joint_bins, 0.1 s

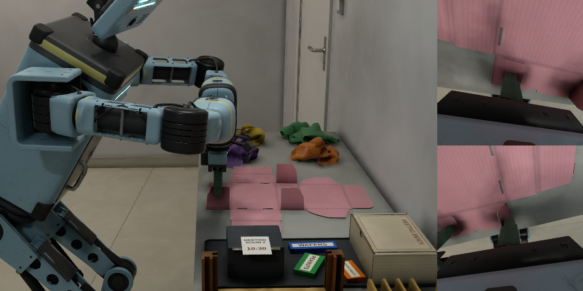R joints 120 24 -99 110 86 -82 84, 435 -62 56, -1 -1 -100, 4 -100 1, 0. L joints 116 31 -102 115 79 -78 88, 426 102 20, 1 -1 -100, 5 -100 1, 0. Torso joints 344. Base. Camera 552 -1576 662, -7 95 -30, 100 7 0

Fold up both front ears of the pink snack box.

126 122 127 124 126 129 130 1 128 128 128 128 128 128 128 0 128 128 128 128
